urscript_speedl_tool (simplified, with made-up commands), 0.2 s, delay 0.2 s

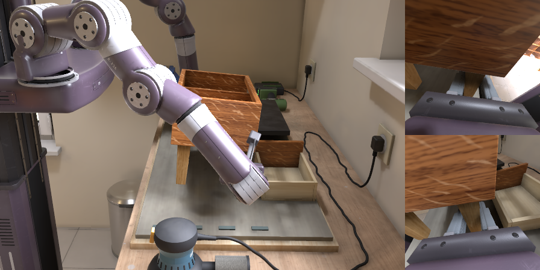R 91 475 917, -2 32 95, 100 8 -1, 32. L -42 468 1152, -4 29 -96, -100 -8 1, 33. Base. Camera 589, 0 39 92, 100 -1 0

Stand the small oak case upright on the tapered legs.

right: speedl(in_tool([0.001, 0.005, 0.001, 0.00, 0.00, 0.00]), a=5)
right: rq_move(252)
left: speedl(in_tool([-0.005, -0.003, 0.003, 0.00, 0.00, 0.00]), a=5)
left: rq_move(193)
set_base([0.000, 0.000, 0.00])
